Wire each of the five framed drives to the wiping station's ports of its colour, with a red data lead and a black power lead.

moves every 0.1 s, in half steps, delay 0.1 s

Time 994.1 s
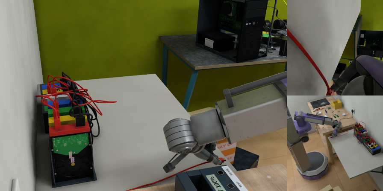C526 R556648441574567505489505599000t515536621i516562622m507532575r492528568l484530558e548601412

R500492500t501506498r500501498
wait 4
R501500502
hold
hold
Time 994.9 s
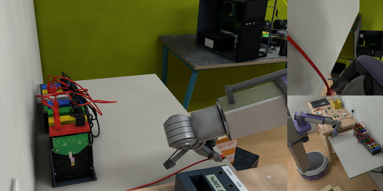C526 R556645441574567505489505599000t515535621i516562622m507533574r492529567l483531558e548598412

R500500500
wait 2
B499496500
B495485500
B491473500
B490468500
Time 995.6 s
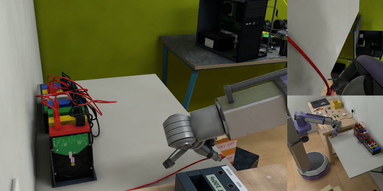C526 R555645443574567505489504599000t515535621i516562622m507533574r492529567l483531558e547599414

B492475500
B496487500
B497489500
B496479500
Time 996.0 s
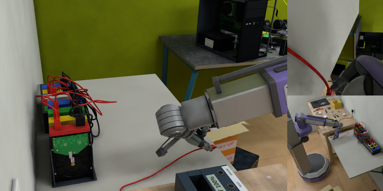C526 R552645455574567505489505599000t515535621i516562622m507533574r492529567l483531558e544599425

B493464500
B490452500
B488444500
B487441500
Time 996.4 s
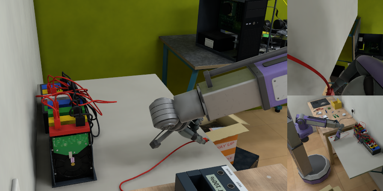C526 R548645463574567505489504599000t515535621i516562622m507533574r492529567l483531558e538599437

B488442500
B489447500
B490454500
B492465500
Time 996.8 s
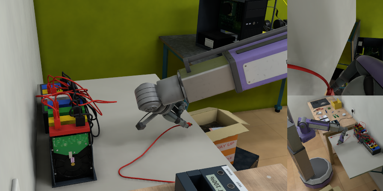C526 R537645489574567505489505599000t515535621i516562622m507533574r492529567l483531558e529599460

B496479500
hold
hold
hold
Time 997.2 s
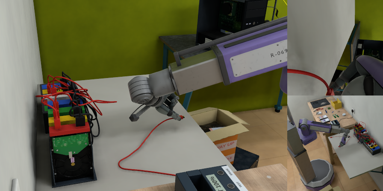C526 R533645499574567505489505599000t515535621i516562622m507533574r492529567l483531558e525598469

Rt502506499i500496499l500500502
hold
hold
hold
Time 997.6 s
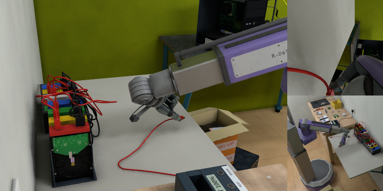C526 R533645499574567505489505599000t516535622i516562622m507533574r492529567l483531559e525599469

R496470495494494505500t501507498l501500501
R489440492487486510500i501495499m500500499
R482412486481476516500t500509497i501492498r500500497l501500500
R478404482475468518500t500511497i501490498m500500498l501500499
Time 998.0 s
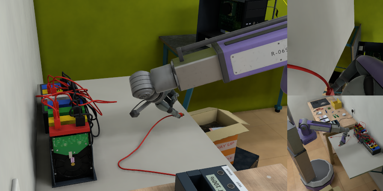C526 R532640498572569505485508598000t516536622i516562622m507533574r492529567l483531559e527592469

R467398478469462523500t501512496i502488497m500500498
R457398474464460528500t501513495i502486496m500500498l501500499
R448406469463458529500t502515494i503484496m500500498r500500498
R440414466461454529500t502517493i503482495
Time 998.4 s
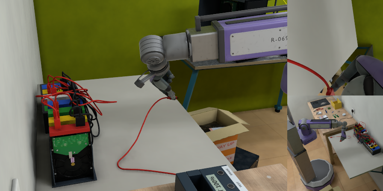C526 R525621494559581506460522589000t516537622i516562622m507533571r492529565l483531557e534569468

R433422465462454531500
R430428464462454531500
R428436463461454529500r499500498
R424440461459454530500
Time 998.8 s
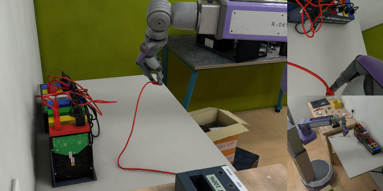C526 R513607488543590501434531568000t515536622i517561622m507533570r493529564l483531557e538551471

R421444460459454530500
R421446458460456532500
R417450455458454533500
R414454454457454531500
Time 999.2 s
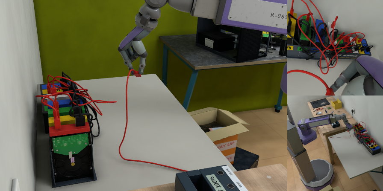C526 R496594478524596485409528531000t515536622i517560622m507533570r492529564l483531557e535542478

R410458454459456530500
R406464456461458529500
R401478458463458529500
R394490463464462526500
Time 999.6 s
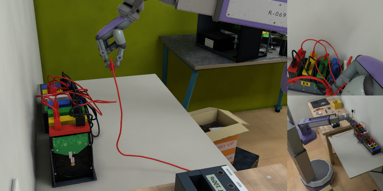C526 R478586468513593466401512496000t515536622i517560622m507533570r492529564l483531557e524540486

R391508470466466522500
R392522478472472520500
R398546481482482513500
R409564485t503519492i502484495
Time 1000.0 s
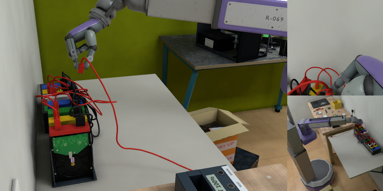C526 R458586462509586450404493471000t515536622i517560622m507533570r492529564l483531557e503548494

R431580490
R455584499
R472574511
R482554522
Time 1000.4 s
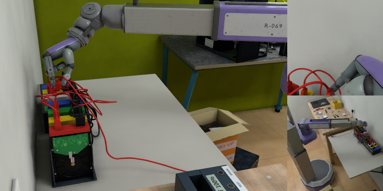C526 R443600460509584447406490468000t516537622i516561622m507533570r492529564l483531557e489561494

R487526528t502518492i503482494
R490512527t502517493i503483495
R494504516t502518492i503482494
hold
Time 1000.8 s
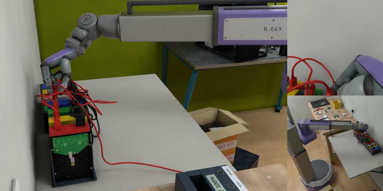C526 R440607464508585447406489469000t515537622i516561622m507533570r492529564l483531556e486567498

Rt501513495i501487496
Rt501508497i501492498
hold
Rm500500501r500501499
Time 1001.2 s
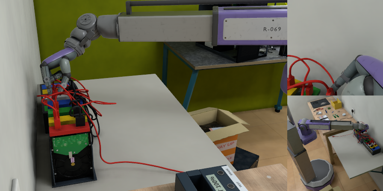C526 R440607465508584447406490469000t515537622i516562622m507533570r492529564l483531556e485567499

Rl500500502
hold
hold
hold
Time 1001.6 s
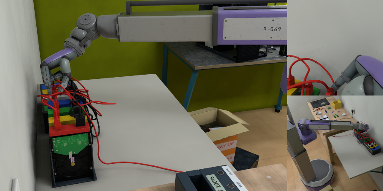C526 R440607465508584447406490469000t515537622i516562622m507533571r492529564l483531557e485567499

hold
hold
hold
hold
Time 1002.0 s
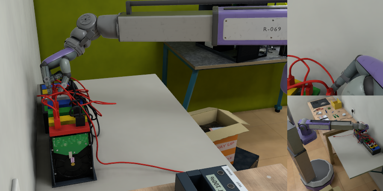C526 R440607465508584447406490469000t515537622i516562622m507533571r492529564l483531557e485567499

hold
hold
hold
hold
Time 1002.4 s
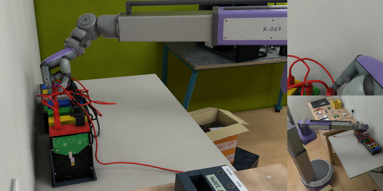C526 R440607465508584447406490469000t515537622i516562622m507533571r492529564l483531557e485567499

R500500500496500497500
R500504500494502496500
R502504499491504495500
R504506498490504494500t501510497i502489498
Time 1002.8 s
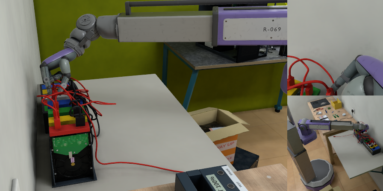C526 R439607465509583445405490470000t515537622i516562622m507533571r492529564l483531557e485568499

R502506499490502494500t501512496i502487497m500500499l501500501
R502506499493502494500t501514495i502485496
R502504499494502496500t502517493i502484495
Rt503519492i503482494r499500499
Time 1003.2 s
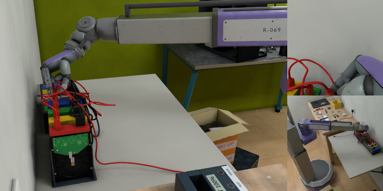C526 R440608465511580441404492472000t514536622i516561622m507533570r492529564l483531556e485570501

Rt503521491i503480493
Rl501500501
hold
R503502496502498499500t503522491i504479493
R504502494504498500500l500500501
R504504494505500502500
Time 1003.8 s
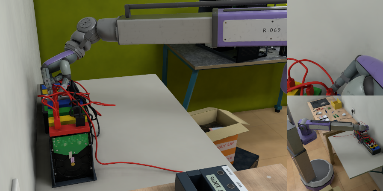C526 R440608465511579440404492473000t514536622i516561622m507533570r492529564l483531556e485570501

R504506494
R503508496503500501500
R503510496
R501510497
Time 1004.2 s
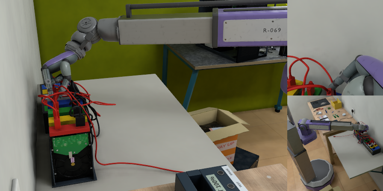C526 R440609465510581443404492473000t512538621i520561622m507533570r492529564l483530556e485570499

R501510497
hold
R501508497
hold
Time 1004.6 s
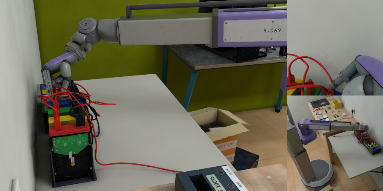C526 R440610465510582443404492473000t512538621i520561622m507533570r492529563l483530556e485571499

hold
R503504496
R503500496
R503496496
R503496496
R504496498
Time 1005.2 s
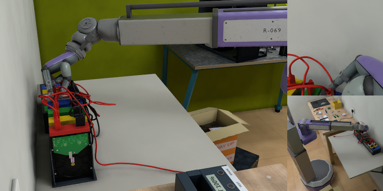C526 R440610465510582444404492473000t512538621i520561622m507533570r492529563l483530556e486570499

R502498499
hold
Rt505517493i499481494
Rt505515494i498483495
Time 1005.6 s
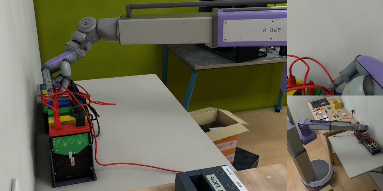C526 R440609465510582443404493472000t512538621i520561622m507533570r492529564l482530556e486570499

Rt504509497i498489497m500500499
R503500501t504509497i499492498m500499500
Rm500500501l501500502
R504500500t503510497m500500502r500501500l501500503
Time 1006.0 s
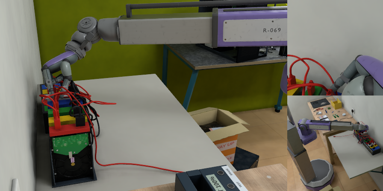C526 R440609465510582443404493472000t513536622i517561622m507532570r492529564l482530556e486570499

Rm500500503r500500501
Rt503512496i501491498m500500502
Rt502513495i501490497m500500499r500500499l501501501
Rt503514495i502489497r500500498
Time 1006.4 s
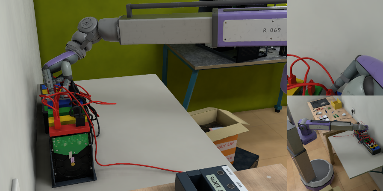C526 R441609465510582443404493472000t514535623i516560622m507532573r492530565l483530558e486570499

Rt503515495i502487497l501501500
Rt503517494i502485496m500500499r500499498
R500500500500500496500t503517493i502483495m500500499
R499500498501500493500
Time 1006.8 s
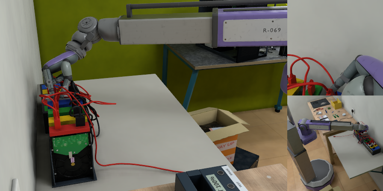C526 R441609465510582443404493472000t514536622i516560622m507533571r492530564l483531557e486570499

R499502498501500493500t503518493
R499504498501502493500
R497506499501502493500
R497506499502502495500
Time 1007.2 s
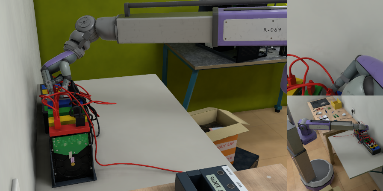C526 R440609465514582444404498473000t514536622i516560622m507533570r492529564l483531556e484569499

R500506500
R502506499499502498500
hold
hold
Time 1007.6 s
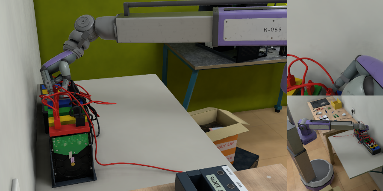C526 R440609465514582444403499474000t514536622i516560622m507533570r492529564l483531556e484569498

R497506499506500493500i503483495
R495506498509500487500t503519493
R495504498515500484500t503519492
R495504498519500484500
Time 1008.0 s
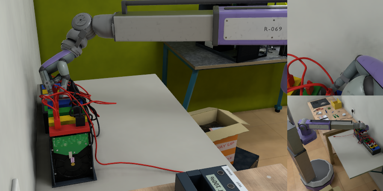C526 R440609465518583448403505475000t514536623i517560622m507533570r492529563l483531556e482567497

R495504498524500491500
R496504500524498495500
R498504501524498500500
R499504503521498503500
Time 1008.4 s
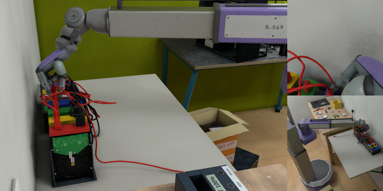C526 R439610465523589461404514476000t515536622i517560622m507533570r492529564l483531557e478562492

hold
R501506502507498501500
hold
hold
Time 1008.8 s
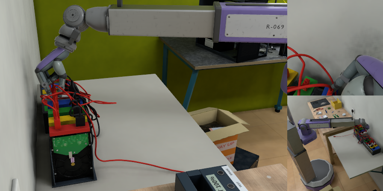C526 R439610466522592468404515476000t515536622i517560622m507533570r492529564l483531557e478560489

hold
R501506502499500503500
R501506502498500505500t503526488i503476491
R502506504499500507500t503528487i503475490
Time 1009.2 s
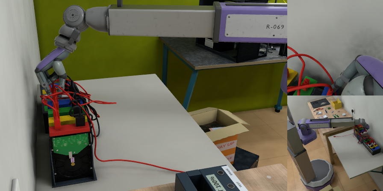C526 R439610466522592468404514476000t515536623i517560622m507533570r492529564l483531557e478560489

R502506504499500507500
Ri503474490
R503506501
hold
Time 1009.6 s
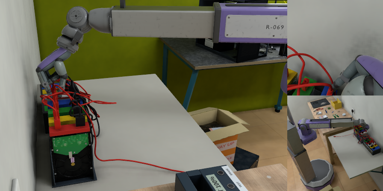C526 R439610466518593467404510475000t515536622i518559622m507533570r492529564l483531557e480561490

R501508502
hold
hold
Rt506538478i506465482
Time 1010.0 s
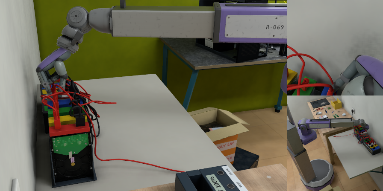C526 R439610466518593467404510476000t515535623i517559622m507533570r492529564l483531557e481561490

Rt507541475i507462479
Rt507542474i507461478
R503508501500502500500
R500508500
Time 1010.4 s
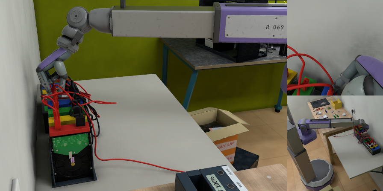C526 R439610466518593467404510476000t514536622i517559622m507533570r492529564l483531557e481561490

R500508500502504499500
R500510500
hold
hold
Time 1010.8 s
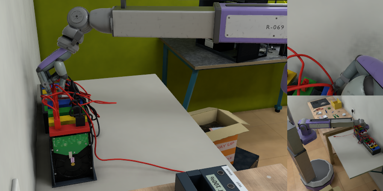C526 R439610466517593467403510478000t514536622i517559622m507533570r492529564l483531557e481561489

R502512499
R502514499
R500516500
R497516499
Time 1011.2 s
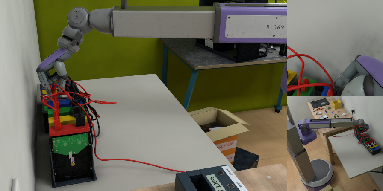C526 R439610466517593467403510478000t514536622i517559622m507533570r492529564l483531557e481561489

R497518499
hold
R502516499
R506516499
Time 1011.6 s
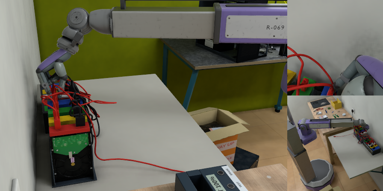C526 R438611466517593467403510478000t514536622i517558622m507533570r492529564l483531557e481562489

R506518499
hold
R502516499
hold
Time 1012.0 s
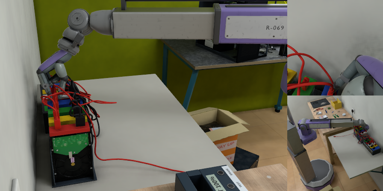C526 R439611466517593466403510478000t514537622i517559622m507533570r492529564l483531557e481562489

R500516500
hold
R502516499
hold
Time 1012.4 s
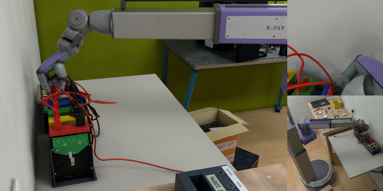C526 R439611466517593466403510478000t514537622i517559622m507533570r492529564l483531557e481563489

hold
R502510499
R502506499
R500502500
R500498500
R500496500
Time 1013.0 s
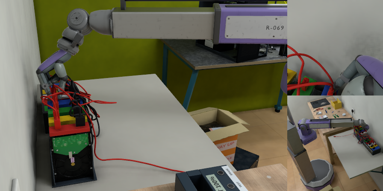C526 R439611466517593467403510478000t514536622i517559622m507533570r492529564l483531557e481562489

R501494502
hold
R501496502
hold
